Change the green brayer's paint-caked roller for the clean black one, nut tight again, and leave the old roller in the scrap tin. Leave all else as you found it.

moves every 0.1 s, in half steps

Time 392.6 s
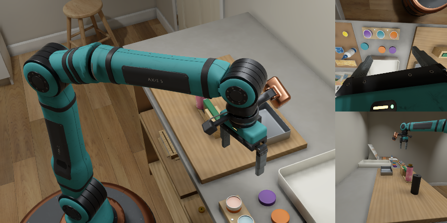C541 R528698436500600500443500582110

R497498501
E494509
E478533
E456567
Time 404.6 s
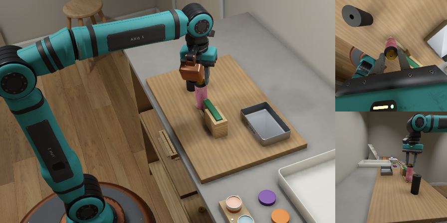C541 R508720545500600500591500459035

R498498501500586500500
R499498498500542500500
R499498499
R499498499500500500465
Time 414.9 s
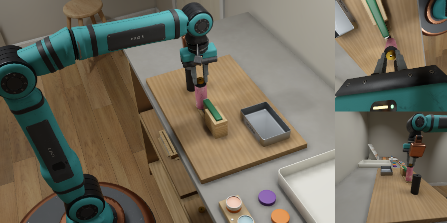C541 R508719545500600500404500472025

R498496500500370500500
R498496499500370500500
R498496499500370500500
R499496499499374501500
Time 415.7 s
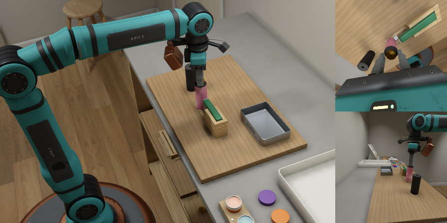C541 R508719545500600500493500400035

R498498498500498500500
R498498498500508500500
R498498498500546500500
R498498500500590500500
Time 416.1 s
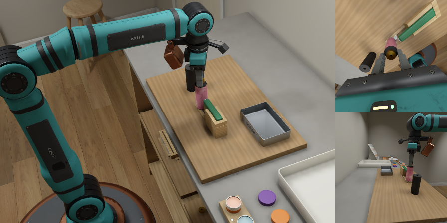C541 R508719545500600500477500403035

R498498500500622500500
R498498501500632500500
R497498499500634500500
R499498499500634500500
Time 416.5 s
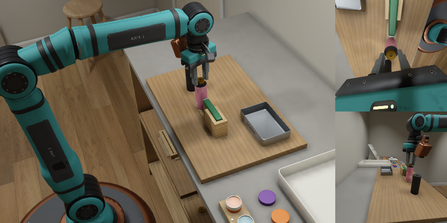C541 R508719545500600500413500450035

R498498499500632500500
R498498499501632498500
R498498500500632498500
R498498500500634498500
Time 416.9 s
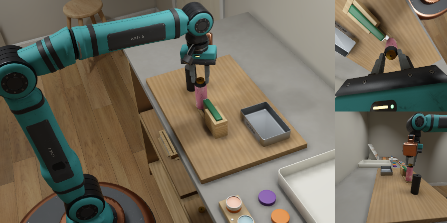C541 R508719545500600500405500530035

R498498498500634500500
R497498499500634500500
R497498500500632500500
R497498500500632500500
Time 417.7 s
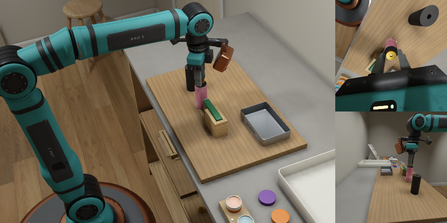C541 R508719545500600500541500591035

R498498501500632500500
R497498499500632500500
R499498499500634500500
R498498499500634500500
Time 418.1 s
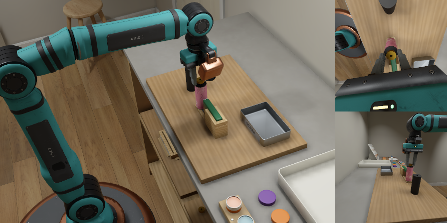C541 R508719545500600500595500531035

R498498499500632500500
R498498500500632500500
R498498500500632502500
R498498500500626502500
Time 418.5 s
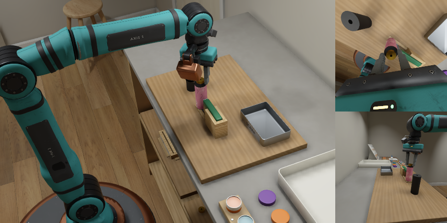C541 R508719545500600500587500451035

R498498501500586500500
R499498498500542500500
hold
R499498499500502500465
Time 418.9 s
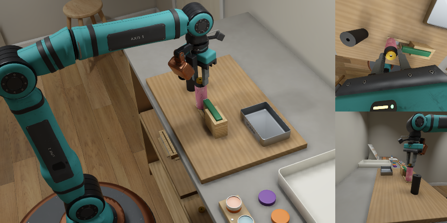C541 R508719545500600500570500428034

hold
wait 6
R497498500
hold
hold
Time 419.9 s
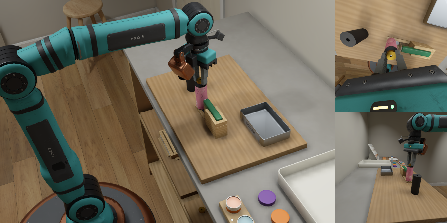C541 R508719545500600500570500428024

R497498500500454500500
R497498500500408500500
R497498500500376500500
R497498499500372500500
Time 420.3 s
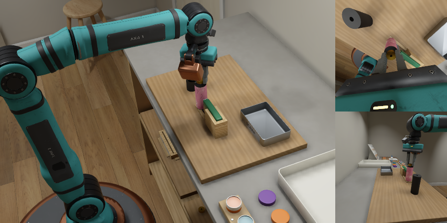C541 R508719545500600500597500475024

R497498499500370500500
R498498500500370500500
R498498500500370500500
R498498499500370500500
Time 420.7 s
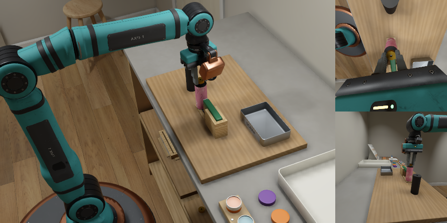C541 R508719545500600500584500553024

R498498499500370500500
R497498500500370500500
R497498500500370500500
R497498499500370500500
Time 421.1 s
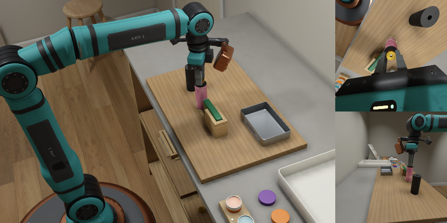C541 R508719545500600500519500598024

R498498499500370500500
R498498500500370500500
R498498500500368500500
R498498499500368500500
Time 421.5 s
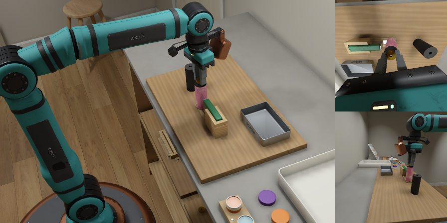C541 R508719545500600499441500580024

R498498499500370500500
R499498499500370500500
R499498498500370500500
R497498499500370500500
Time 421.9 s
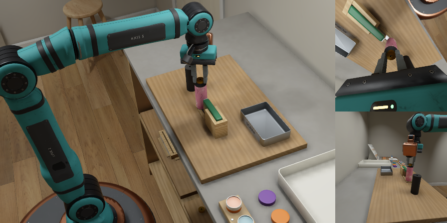C541 R508719545500600500401500512024

R498498500500370500500
R498498500500370500500
R498498500500370500500
R498498499500370500500
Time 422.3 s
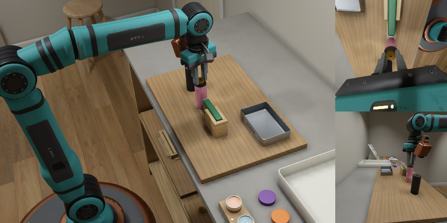C541 R508719545500600500424500436024

R498498499500370500500
R499498499500374500500
R498498501498402501500
R498498501500434500511
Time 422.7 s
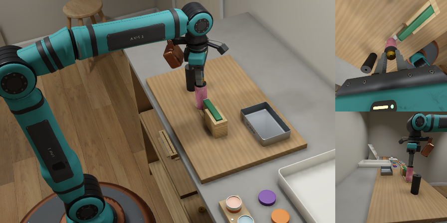C541 R508719545500600500484500401024

R498498500500468500500
hold
hold
R498498500500508500500
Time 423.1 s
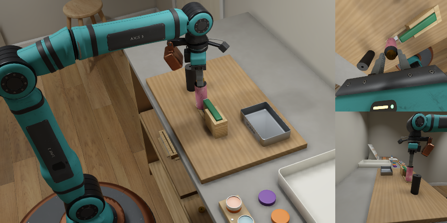C541 R508719545500600500493500400035

R498498498500546500500
R498498498500590500500
R498498498500622500500
R498498501500632500500
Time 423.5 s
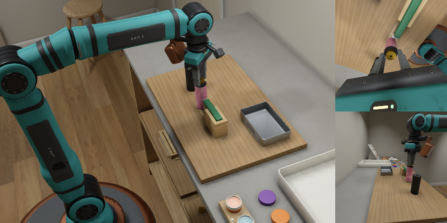C541 R508719545500600500442500419035

R498498501500632500500
R499498499500632500500
R498498499501632498500
R498498499501632498500
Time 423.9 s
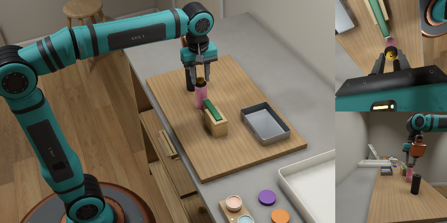C541 R508719545500600500401500488035

R498498500500632498500
R498498500500632500500
R498498498500632500500
R497498499502632499500
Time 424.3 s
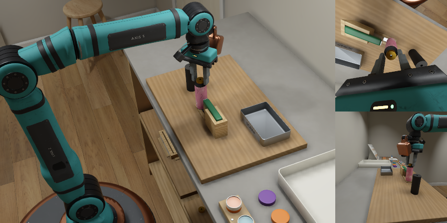C541 R508719545500600500424500565035

R497498500502632499500
R497498500500634500500
R498498499498634499500
R498498499498632499500
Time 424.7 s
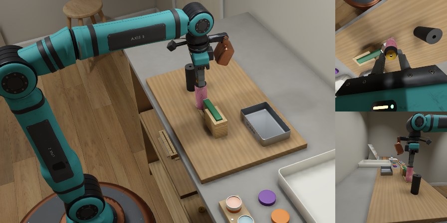C541 R508719545500600500498500600035

R498498500500632498500
R498498500500632500500
R498498499500632500500
R497498499500632500500
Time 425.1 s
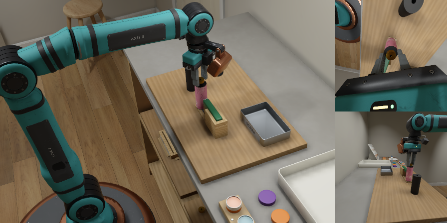C541 R508719545500600500572500569035

R497498500500632500500
R498498499500624500500
R500498500500586500500
R500498500500542500500
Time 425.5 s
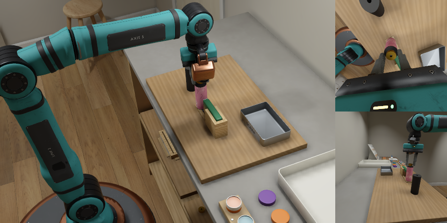C541 R508719545500600500600500508035

hold
R498498500500502500465
hold
hold
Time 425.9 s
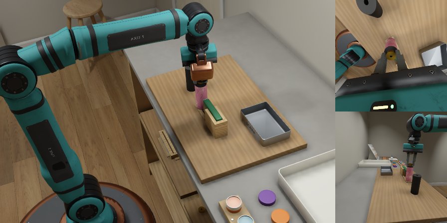C541 R508719545500600500600500506025

hold
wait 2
R498496500500452500500
R498496500500406500500
R498496500500374500500
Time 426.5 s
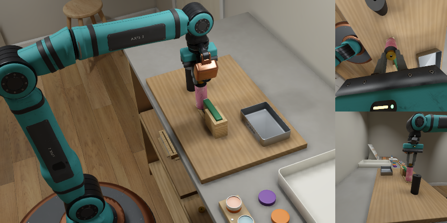C541 R508719545500600500595500531025

R496496499500370500500
R497498498500368500500
R497496497498368499500
R499496498499368498500
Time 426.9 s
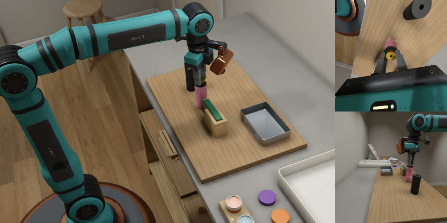C541 R508719545500600500542500591025

R497496499499368498500
R498496500500368500500
R498498500500368500500
R498498500500368500500
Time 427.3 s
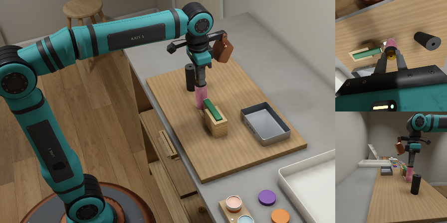C541 R508719545500600500461500592025

R498496499500368500500
R498496499500368500500
R499496499500368500500
R499496498500368500500
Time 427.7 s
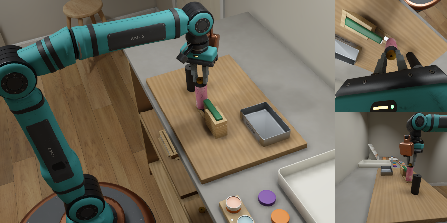C541 R508719545500600500406500534025

R497498499500368500500
R498498500500368500500
R498496500500368500500
R498496499500368500500
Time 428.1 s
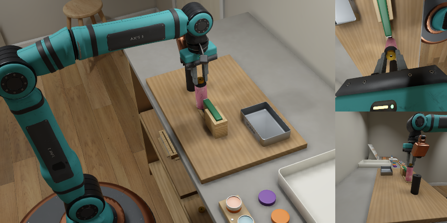C541 R508719545500600500412500453025

R498496499500368500500
R498496499500368500500
R497496500500376500500
R498494501498414501500
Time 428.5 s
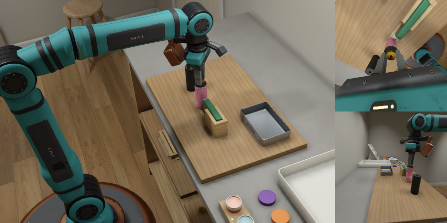C541 R508719545500600500474500403025

R498490501
hold
hold
hold
R498502498
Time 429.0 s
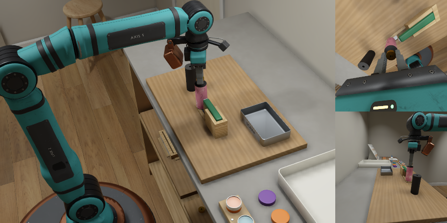C541 R508718545500600499492499400025

R498504498502500500510
R498504498
hold
hold
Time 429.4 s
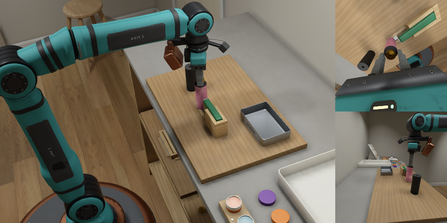C541 R508719545500600500492500400035

R498498500500508500500
R498498500500546500500
R498498500500588500500
R498498500500620500500
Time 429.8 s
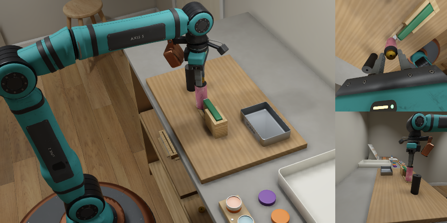C541 R508719545500600500468500405035

R497498499500630500500
R499498498500632500500
R499498499500632500500
R498498499500632500500
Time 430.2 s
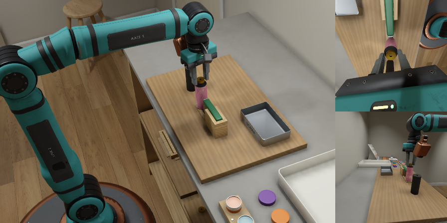C541 R508719545500600500409500459035

R498498499500632500500
R498498500500630498500
R498498500500630498500
R498498498500632498500
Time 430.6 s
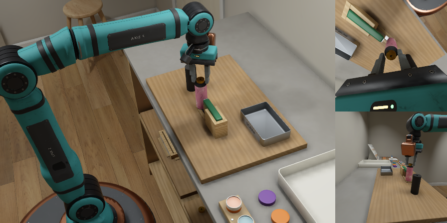C541 R508719545500600500408500539035

R497498499500624500500
R497498500500586500500
hold
hold
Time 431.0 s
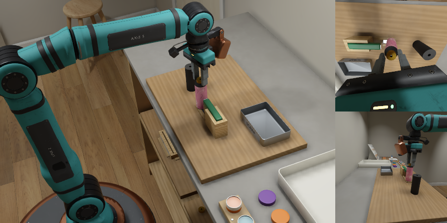C541 R508719545500600500445500584035

R498498499500500500465
R498498499500500500500
hold
hold
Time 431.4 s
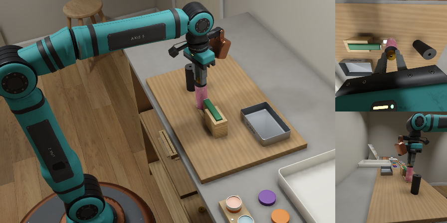C541 R508719545500600500445500584024

hold
hold
R498498499500454500500
R498498499500408500500
R498498499500374500500
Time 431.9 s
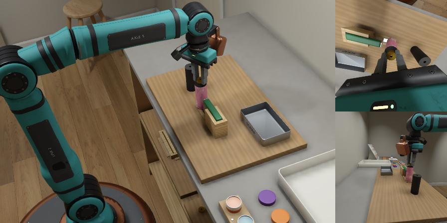C541 R508719545500600500420500560024

R497498500500368500500
R497498499500368500500
R498496501500368500500
R498496500500368500500
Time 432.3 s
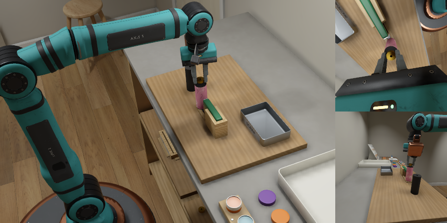C541 R508719545500600500402500482024

R498496500500368500500
R498498499500368500500
R498498499499368502500
R498498499499368502500
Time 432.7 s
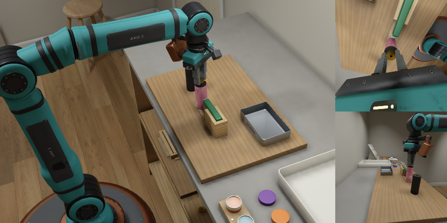C541 R508719545500600500447500415024

R499496498498374501500
R497492499500414500500
R498490500500458500500
hold
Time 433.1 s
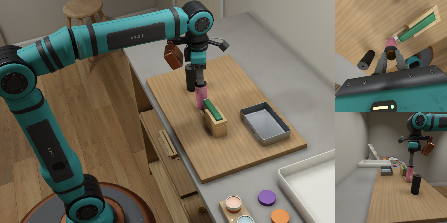C541 R508718545500600500493500400024

R498494500
hold
hold
hold
R498488498
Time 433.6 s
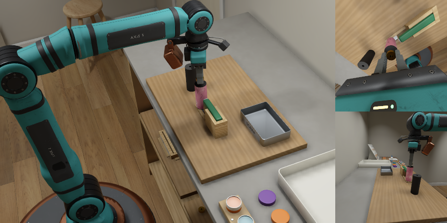C541 R508718545500600500493500400024

R502476502500504500500
R526470522500530500500
R553474546500560500500
R576486562500586500500
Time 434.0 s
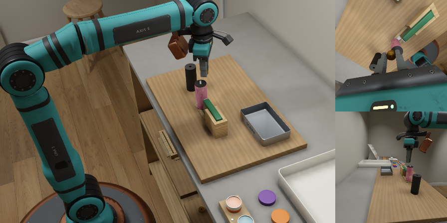C541 R514713550500600499471499404024

R579494564500598500500
R570506559502604499500
R560518551502606499500
R546540540502606499500
